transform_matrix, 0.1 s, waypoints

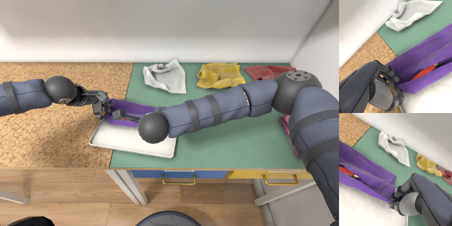R 447 70 844, 8 8 -99, 98 -20 6, 0, tips 14 40 125, 21 50 126, 4 48 126, -13 47 122, -28 49 109. L 492 290 842, -11 -2 -99, -99 8 10, 30, tips 15 -26 124, 21 -70 125, 4 -71 125, -12 -70 121, -27 -73 109. Base. Head 5 52. Camera 125 7 1346, 61 5 -79, 9 -100 0
right matrix: 0.190 0.979 0.079 0.447 0.977 -0.196 0.079 0.070 0.093 0.062 -0.994 0.844; gripper: 0.000; thumb: 0.014 0.040 0.125; index: 0.021 0.050 0.126; middle: 0.004 0.048 0.126; ring: -0.013 0.047 0.122; little: -0.028 0.049 0.109
left matrix: -0.078 -0.991 -0.106 0.492 -0.997 0.080 -0.018 0.290 0.026 0.104 -0.994 0.842; gripper: 0.030; thumb: 0.015 -0.026 0.124; index: 0.021 -0.070 0.125; middle: 0.004 -0.071 0.125; ring: -0.012 -0.070 0.121; little: -0.027 -0.073 0.109
base: 0.000 0.000 0.000
head: 0.086 0.906

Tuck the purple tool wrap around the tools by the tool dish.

right matrix: 0.081 0.996 0.046 0.447 0.988 -0.087 0.130 0.068 0.134 0.034 -0.990 0.844; thumb: 0.017 0.063 0.116; index: 0.019 0.038 0.121; middle: 0.005 0.041 0.123; ring: -0.013 0.048 0.122; little: -0.028 0.050 0.109
left matrix: -0.079 -0.992 -0.100 0.490 -0.996 0.073 0.056 0.290 -0.049 0.104 -0.993 0.834; gripper: 0.031; thumb: 0.015 -0.024 0.124; middle: 0.004 -0.070 0.125; ring: -0.012 -0.071 0.122
head: 0.075 0.899
